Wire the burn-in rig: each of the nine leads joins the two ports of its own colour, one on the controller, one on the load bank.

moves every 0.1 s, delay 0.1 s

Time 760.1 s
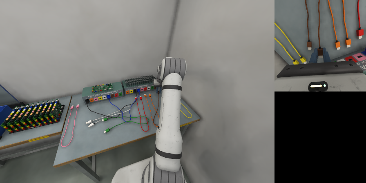C540 R545653425500600500400500505017e533554342

R440493489500494500500
R435499488500493500500
R434500489500493500500
R434500488500493501500
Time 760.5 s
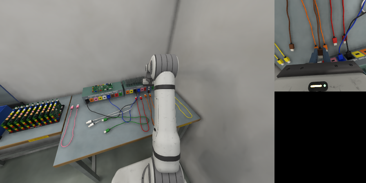C540 R518651421501600501400501496017e521550338

R434500488500493501500
R435499489500494501500
R435499489500494500500
R435500489500493500500
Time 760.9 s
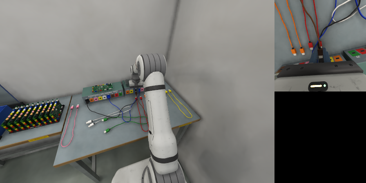C540 R490651416500600501401501486017e508549335

R434500488500493501500
R434500489500493501500
R435500489500493501500
R439503489500493500500
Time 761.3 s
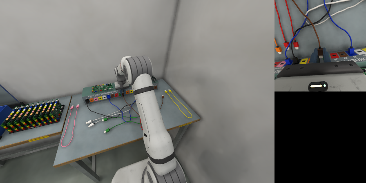C540 R462651411500600501403500476017e496552334

R446506490500494500500
R466515494
R487521498
R499515500
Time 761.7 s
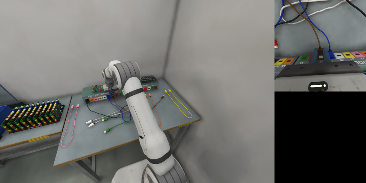C540 R446657408500600501404501471017e487557335

R501506500
hold
hold
hold
hold
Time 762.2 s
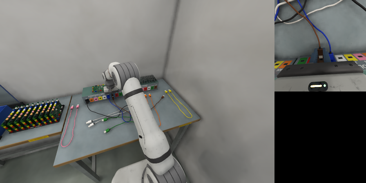C540 R446658408500600501404500471017e487558336

R499499503
R498500506
R498500507
R498500507
R497500511
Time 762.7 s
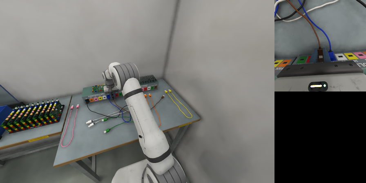C540 R445658411500600500404500471017e486560338

R495499516
R496499514
hold
R499499503
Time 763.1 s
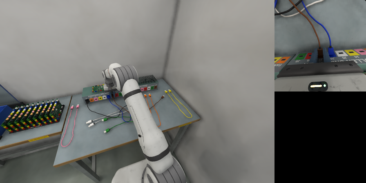C540 R444658414501600499405500470017e485563341

R500499499
R501499498
hold
hold
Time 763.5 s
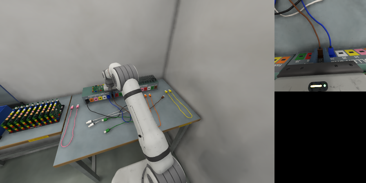C540 R445658413500600501404500470017e486561339

R501499499499500500510
hold
hold
hold
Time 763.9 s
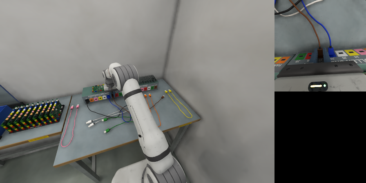C540 R445658413500600500405500470019e486562339

R500498499
R501486499
R505474500500501500500
R525476502501503500500
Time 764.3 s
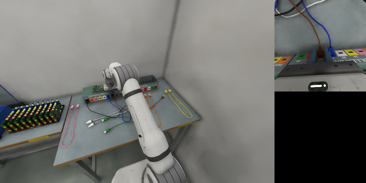C540 R445656413500600500404500470027e486561338

R547487504500505500500
R559494505500507500500
R561498505500507500500
R561500505500507500500
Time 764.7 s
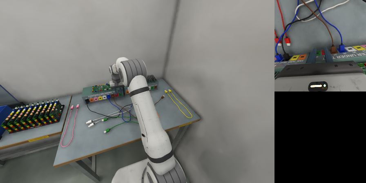C540 R465649415500600500402500478027e499552336

R562500505500507500500
R562499505500508499500
R561500505500507499500
R561500505500507500500
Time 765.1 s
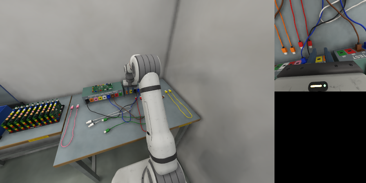C540 R491649417500600501401500489027e511549336

R561500505499507500500
R561499505500507499500
R561500505500507499500
R561500505500507500500
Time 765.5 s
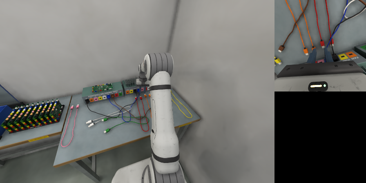C540 R518649419500600500400500499027e523548336

R561500505500507500500
R561500505500507499500
R560500505500507499500
R556500505500507500500
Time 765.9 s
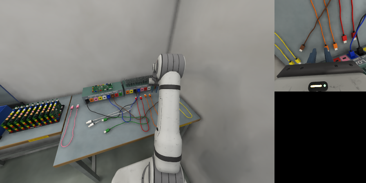C540 R544649421500600500400500510027e534551339

R547500504500506500500
R528500502
hold
hold
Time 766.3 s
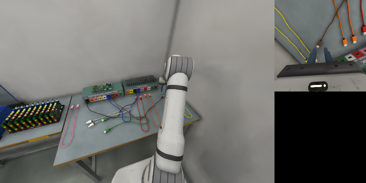C540 R560649422499600500401499516027e540553340

R499499500
hold
hold
R500504498500511500500
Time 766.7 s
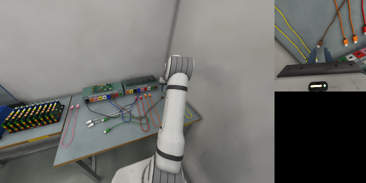C540 R560649422500600500401500516027e540553340

R499508497500523500500
R499511496500532500500
R498515495500534500500
R499524496500526500500
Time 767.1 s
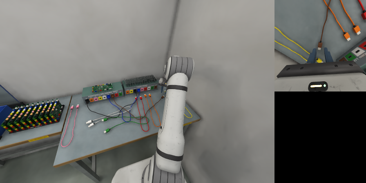C540 R560654421500600500416500555027e540553340

R499531498499514500500
R500529500500506500500
R500521500500502500473
R500510499
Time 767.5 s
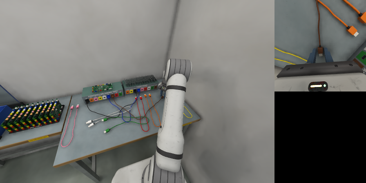C540 R559665420500600500425500566027e541557343

hold
hold
R500500500
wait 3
R500489500
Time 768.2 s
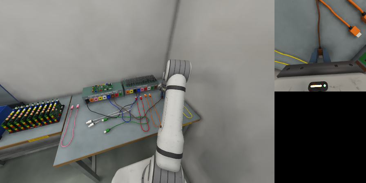C540 R559666420500600500425500566017e541558344

R500478500
R500471500500499500500
R499472502500496500500
R495476509500487500500
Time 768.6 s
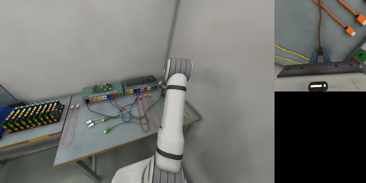C540 R559657421500600500424500565017e540554341

R491481516500478500500
R489490522500471500500
R487496524500466500500
R486500525500464500500
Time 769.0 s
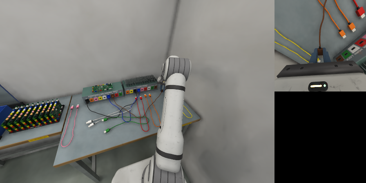C540 R555651428500600500406500535017e538558345

R487501525500465500500
R488504524500466500500
R489508521500470500500
R493515513500482500500
